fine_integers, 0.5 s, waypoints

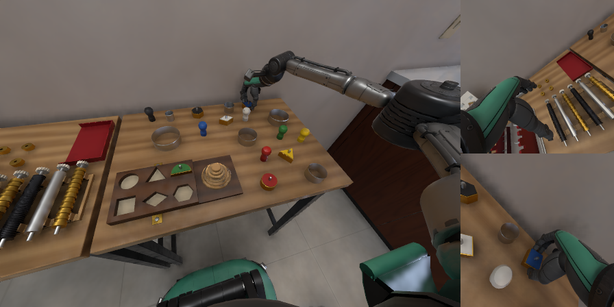R 709 -273 26, 0 -1 -100, 97 24 0, 41, tips 15 19 124, 24 75 125, 6 75 125, -10 40 66, -21 39 59. L 417 473 228, 0 0 -100, -100 0 0, 96, tips 15 12 123, 21 -106 124, 4 -106 125, -13 -107 122, -28 -104 102. Base. Camera 171 -23 396, 60 -21 -77, -26 -96 6
70876,-27337,2574,19289,24715,-21,4110,1527,1880,12437,2373,7463,12529,627,7518,12501,-988,4012,6639,-2123,3888,5929,41711,47265,22807,22227,-22187,49,9600,1507,1200,12308,2106,-10568,12422,400,-10623,12529,-1251,-10688,12155,-2812,-10441,10220,0,0,0

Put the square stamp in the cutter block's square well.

70897,-27334,2332,19284,24712,-29,2132,1617,3495,12181,2329,6619,12400,633,6735,12363,-984,4008,6097,-2024,3991,5433,41704,47273,22800,22227,-22188,50,9600,1508,1200,12309,2106,-10568,12423,400,-10623,12529,-1251,-10688,12155,-2812,-10441,10220,-2,-5,2
